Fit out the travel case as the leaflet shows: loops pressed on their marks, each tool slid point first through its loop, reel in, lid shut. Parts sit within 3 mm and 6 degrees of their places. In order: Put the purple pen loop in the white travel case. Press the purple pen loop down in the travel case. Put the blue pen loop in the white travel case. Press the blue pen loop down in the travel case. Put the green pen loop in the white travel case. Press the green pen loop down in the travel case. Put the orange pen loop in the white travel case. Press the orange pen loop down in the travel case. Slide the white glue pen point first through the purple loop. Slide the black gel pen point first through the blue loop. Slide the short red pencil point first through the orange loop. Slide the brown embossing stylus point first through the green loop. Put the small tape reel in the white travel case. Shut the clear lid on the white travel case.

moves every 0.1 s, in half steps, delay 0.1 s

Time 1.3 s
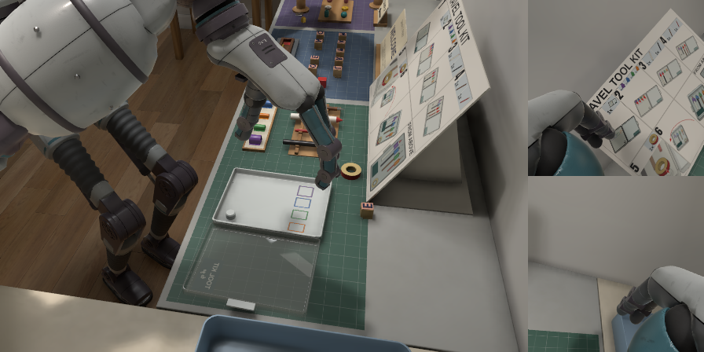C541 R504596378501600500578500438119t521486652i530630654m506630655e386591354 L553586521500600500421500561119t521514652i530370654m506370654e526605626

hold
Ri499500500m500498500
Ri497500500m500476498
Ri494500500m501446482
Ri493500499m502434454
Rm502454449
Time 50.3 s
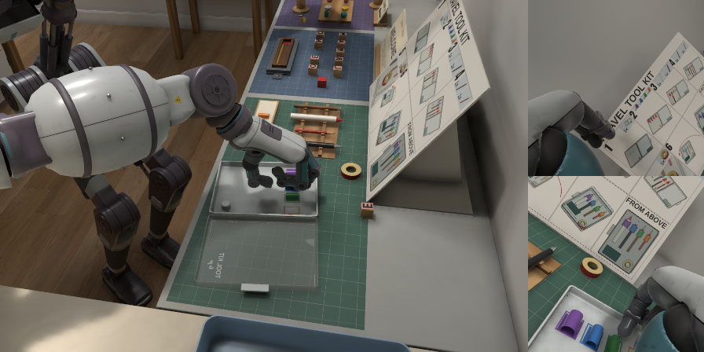C541 R504650418502600500599498488019t524532633i525588638m509554593e381582356 L553566521500600500421500562119t521514652i530370654m506370654e526585625

R487492600498506500500e562510514
R486502604498506500500e572516519
R487502602500506500500
R487500602500504498500
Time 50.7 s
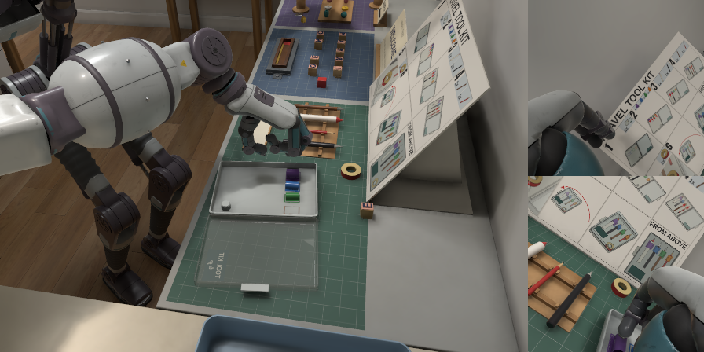C541 R501647439503600500599497484018t524531633i525586635m509554593e394583359 L553566521500600500421500561119t521514652i530370654m506370654e526585625

R486500604500504498500e583524533
R486502604498506500500e593520540
R486502604498506500500e599520550
R487502600500504500500e594522555
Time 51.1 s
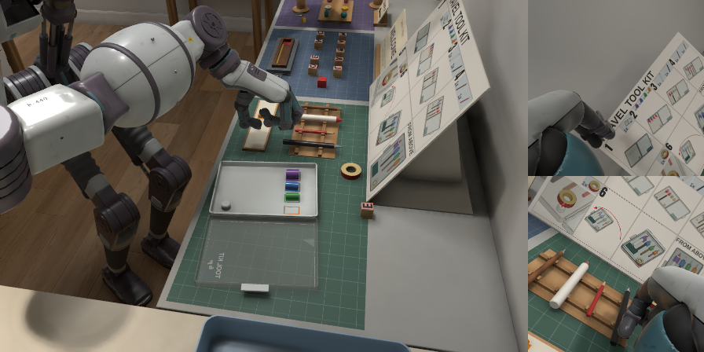C541 R498647461505600500598495479018t524531633i525586635m509554593e412588366 L553566521500600500421500561119t521514652i530370654m506370654e526585625

R489504592500504498500e586524555
R491516566
R493526537498502500500
R496520516
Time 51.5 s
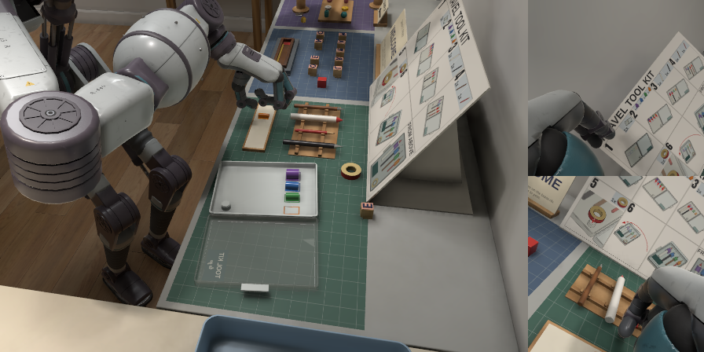C541 R496649480506600499597494477018t524531633i525586635m509554593e429593376 L553566522500600500421500561119t521514652i530370654m506370654e526586625

R499508506
hold
hold
R500512502501498502500
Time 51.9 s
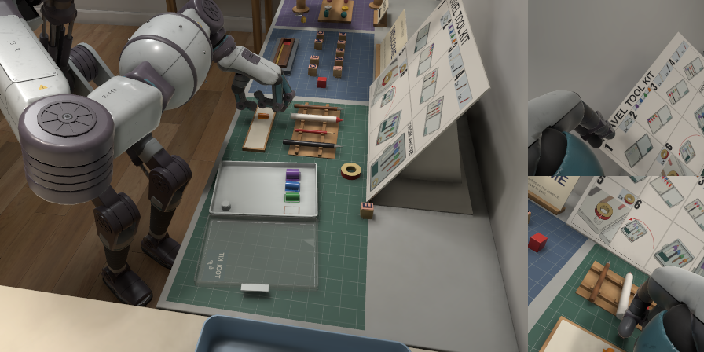C541 R496651482506600499597494476018t524531633i525586635m509554593e431596378 L553566521500600500421500562119t521514652i530370654m506370654e526586625

R498524501501496502500
R496526501
R496520501500498500500e496504499
R494510501
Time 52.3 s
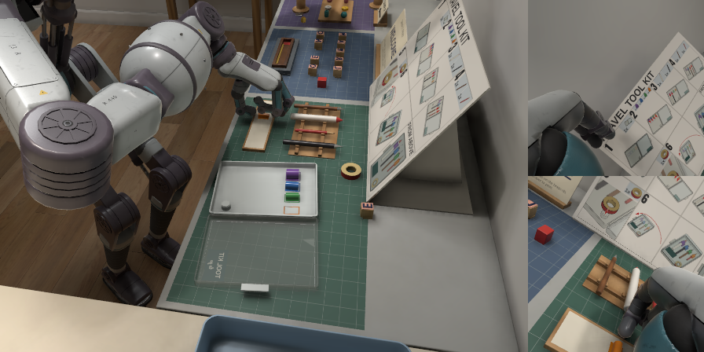C541 R495656482505600499597495478018t524531633i525586635m509554593e430598378 L553566521500600500421500562119t521514652i530370654m506370654e526586625

R489504502499500498500
R489504502499500496500
R491504502499500494500
R494504501t500498501i500499500
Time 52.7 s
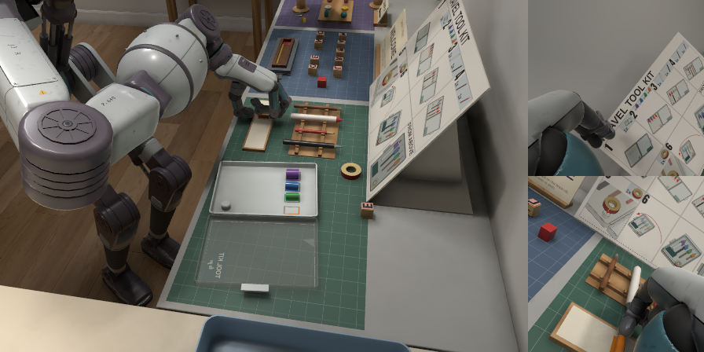C541 R493656483507600499597493478017t524533633i525586635m509554593e429598378 L553566521500600500421500562119t521514652i530370654m506370654e526585625

R494504501499500496500t500499501m500500499
R496504501499500494500t500501500i500498500m500500497
R496504501499500494500t500499500i500499501m499500500
R496504501499500496500t500499500m500500501
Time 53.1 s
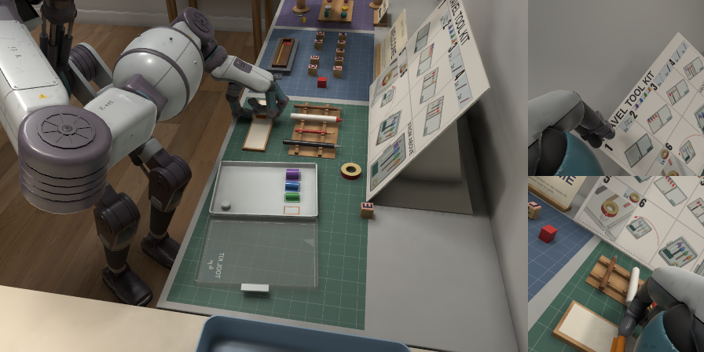C541 R493657483511599499597489478017t524532633i525585635m509554591e428600378 L553566521500600500421500562119t521514652i530370654m506370654e526585625

R496504501499500496500
R496504501499500496500
R496504501499500496500
R496504501499500496500
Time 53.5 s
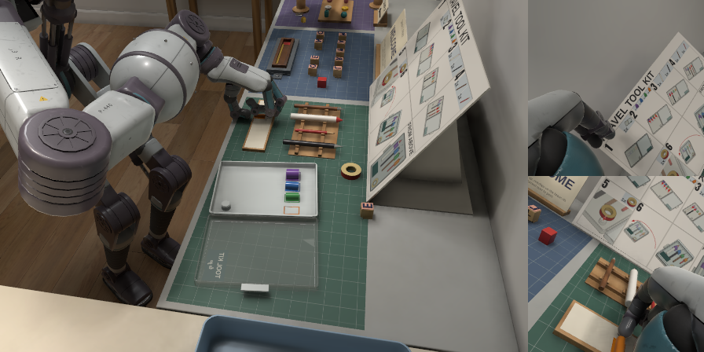C541 R492657483515599498596485478018t524531633i525585635m509554593e428601378 L553566521500600500421500561119t521514652i530370654m506370654e526585625

R496504499499500498500
R498504500498500500500
R498504500498500500500i500499500
hold
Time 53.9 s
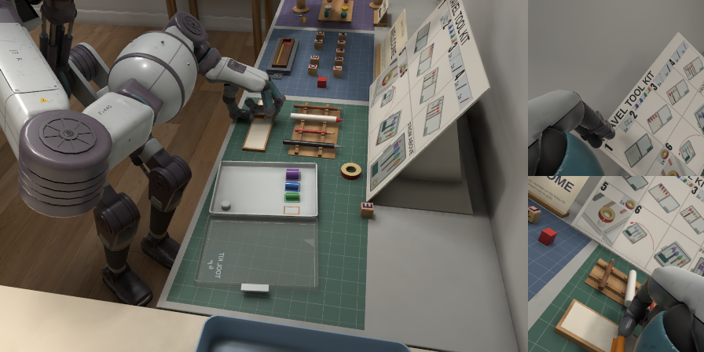C541 R492657483517598497596482478018t524531633i525585635m509554593e428602378 L553566521500600500421500561119t521514652i530370654m506370654e526585625

hold
hold
R500504500500502498500t500503500i500497500
R500504500499502496500t500505500i500495500
R498504500499502496500
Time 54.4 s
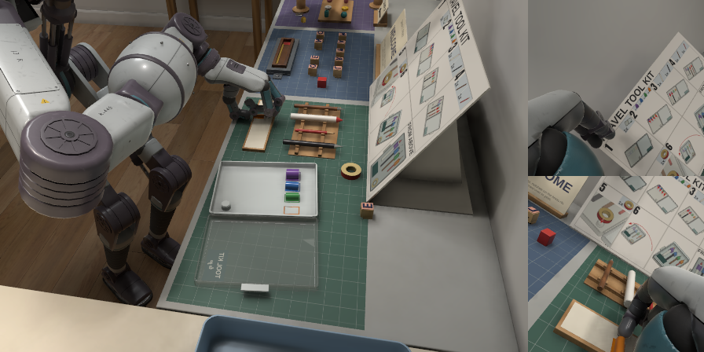C541 R492657483519598497596481477016t524532633i525584635m509554593e428602378 L553566521500600500421500561119t521514652i530370654m506370654e526585625

R498504500499502494500i500495500
Ri500496500e501502502
Rt500501500
Rt500502500
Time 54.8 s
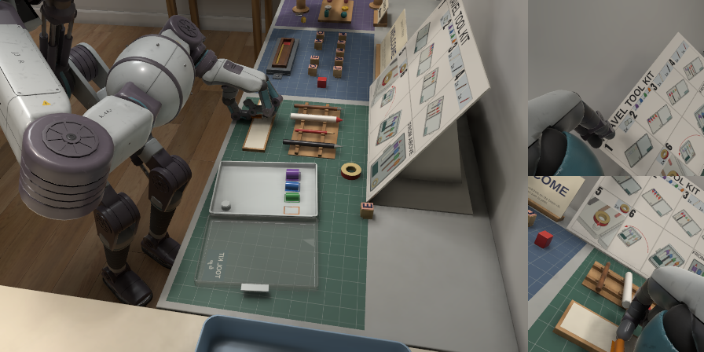C541 R492657483522597496595477477010t524536633i526580635m509554593e428603379 L553566521500600500421500561119t521514652i530370654m506370654e526585625

Rt500499499i500499500
Rt500500499m500500497
Ri500498500m500500496
R500502500m500500496
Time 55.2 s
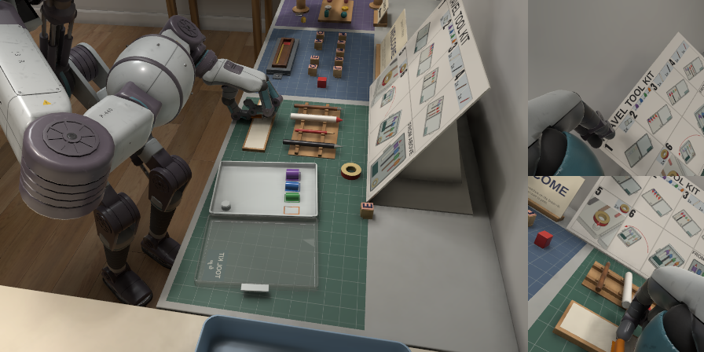C541 R492657483522597496595477477010t524536633i526579635m509554591e428603379 L553566521500600500421500561119t521514652i530370654m506370654e526585625

R500490500t501501500m500500496
R500476500i500498500
R500468500e508480500
R500470500t500502500m500500499e510476502
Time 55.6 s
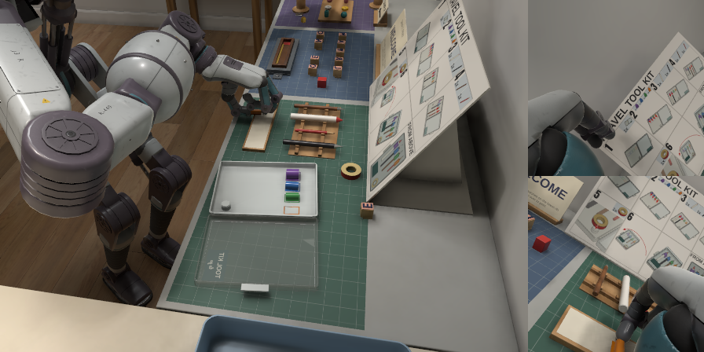C541 R492654483522597496595478477010t524536633i526578635m509554586e428602378 L553566521500600500421500561119t521514652i530370654m506370654e526585625

R500482500
Ri500498499
R500500500
hold
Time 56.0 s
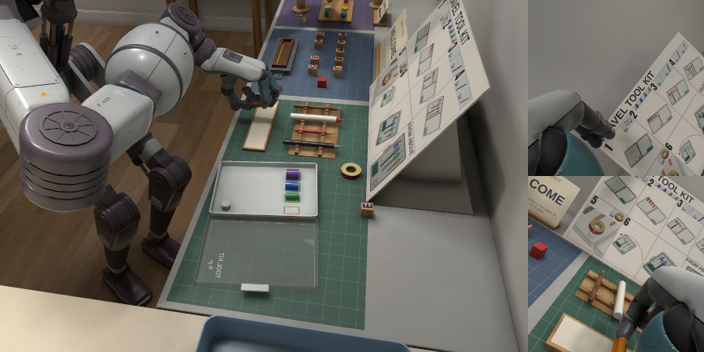C541 R492650483522597496595478477009t524537633i526578635m509554586e429599378 L553566521500600500421500561119t521514652i530370654m506370654e526585625

R500496498
R503484488
R506474473
R512480447500498502500
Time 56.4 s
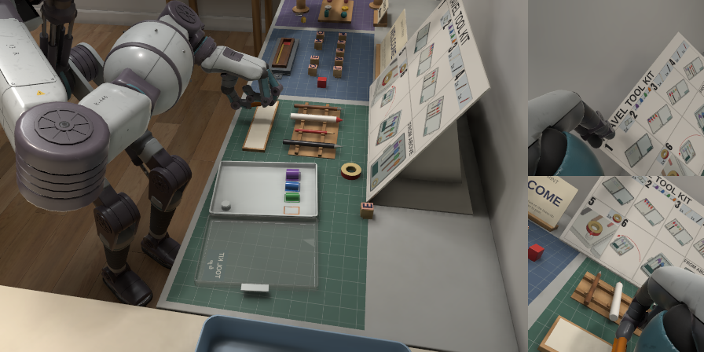C541 R492648481522597496595478477009t524536633i526578635m509554586e428598377 L553566521500600500421500562119t521514652i530370654m506370654e526585625

R518492422e426468448
R521498408502496500500e408462444
R522502405502496500500e403464447
R523500403501496502500e408466456
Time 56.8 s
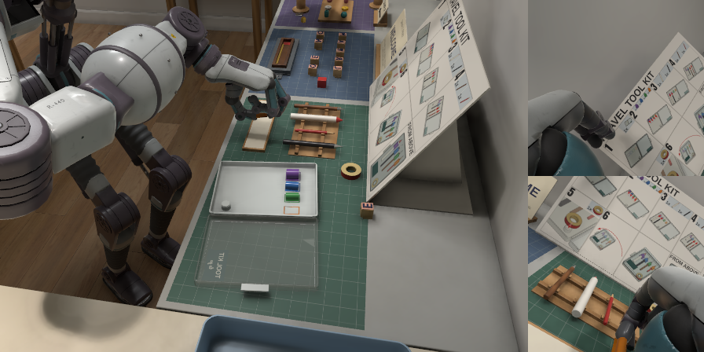C541 R496646465521598496595479479009t524536633i526578635m509554586e414591368 L553566521500600500421500562119t521514652i530370654m506370654e526585625

R523500403501496502500e409470460
R523498403502496500500e411476467
R523500403502496500500e421476476
R523500403e431474480
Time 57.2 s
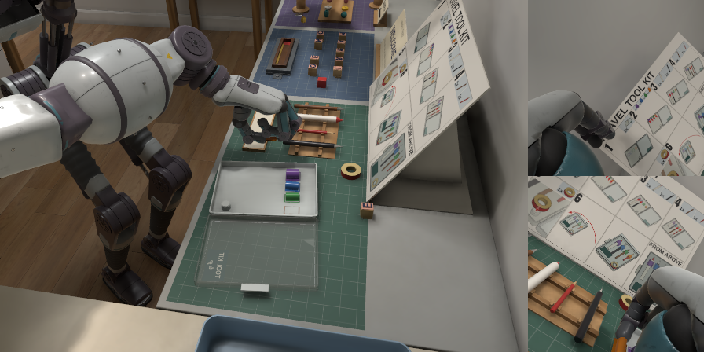C541 R501646444519598497596480482009t524536633i526578635m509554586e395584359 L553566521500600500421500562119t521514652i530370654m506370654e526585625

R523500403500496500500
R523500403500496502500
R522500405501496502500
R521500408e459480492
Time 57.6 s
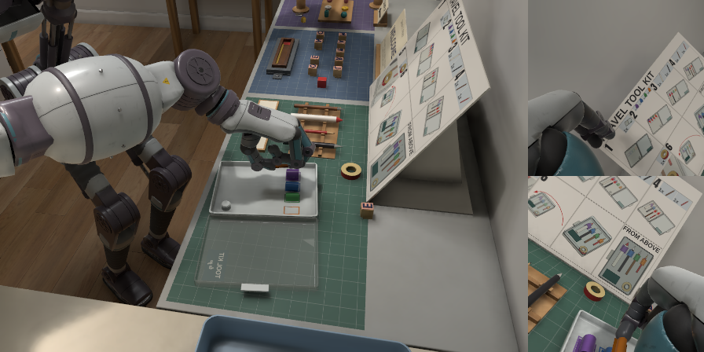C541 R505646422518598498597482485009t524536633i526578635m509554586e382579356 L553566521500600500421500561119t521514652i530370654m506370654e526585625

R519506416500498500500e470482495
R513520443
R507530469500498500500
R503524488
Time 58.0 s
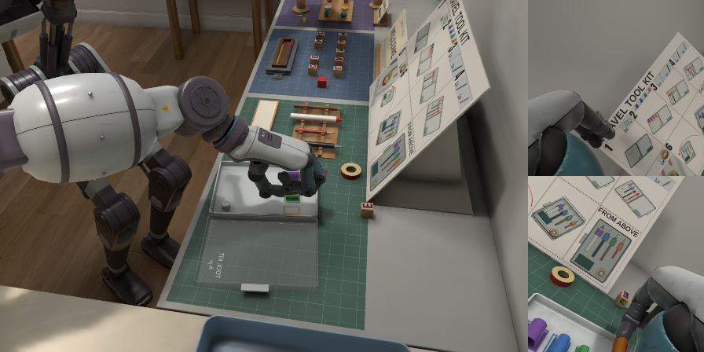C541 R509649408517599499598483486009t524536633i526578635m509554586e375577355 L553566521500600500421500561119t521514652i530370654m506370654e526585625

hold
hold
hold
R500512500500498500500
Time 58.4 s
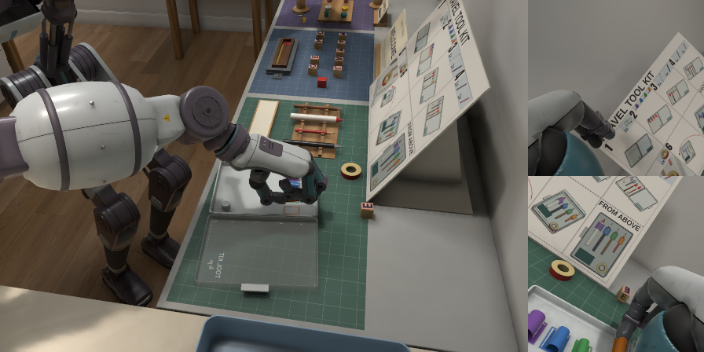C541 R509651407517598499598483487009t524536633i526578635m509554586e375578355 L553566521500600500421500561119t521514652i530370654m506370654e526585625

R500522502500496500500
R500524502500496500500
R500518500500496500500
R500510500
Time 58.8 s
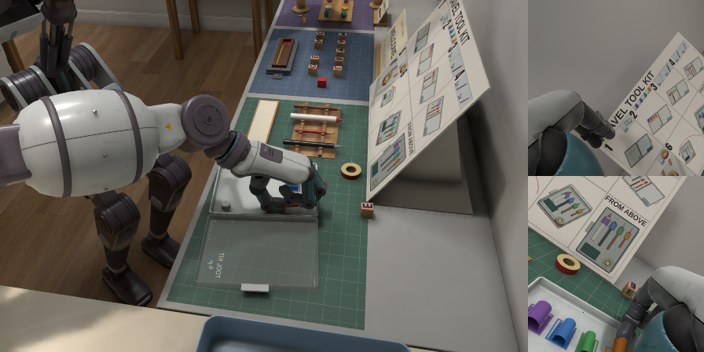C541 R509655407517598499598483489009t524536633i526578635m509554586e375580355 L553566521500600500421500561119t521514652i530370654m506370654e526585625

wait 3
Ri500499500
Rt499500500i500499500
Rt500499500i500501500
hold
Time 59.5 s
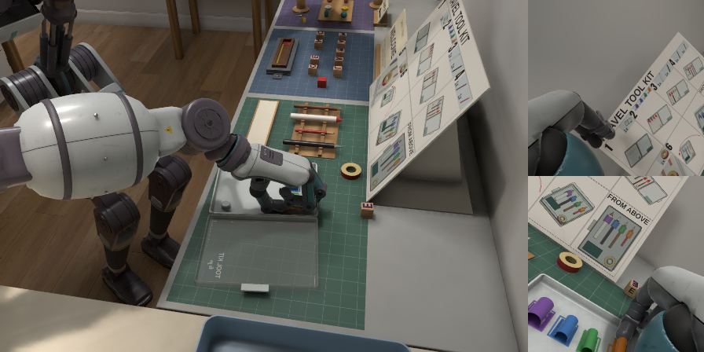C541 R509656407517598499598483490009t524536633i526578635m509554586e375581355 L553566521500600500421500561119t521514652i530370654m506370654e526585625

Rt501498500i500502500
Rt500498500i500502500
Rt500497500i499504500m500500502
Rt500499500m500500504
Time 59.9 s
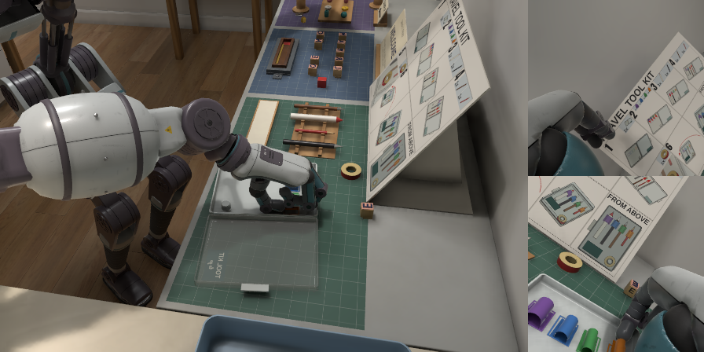C541 R509656407517598499598483490012t524534633i526580635m509554586e375581355 L553566521500600500421500561119t521514652i530370654m506370654e526585625

Rm500500505
Rm500500504
Rm500500503
hold
